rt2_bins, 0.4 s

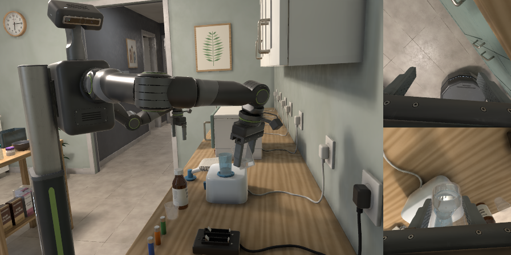R 369 -606 154, -4 21 -98, -97 -24 -1, 53. L 641 234 49, 0 0 -100, 0 -100 0, 110. Camera -233 -1252 432, 54 82 -19, 83 -55 -5

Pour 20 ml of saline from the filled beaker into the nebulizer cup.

0 114 116 119 168 138 95 141 128 128 128 128 128 128 0
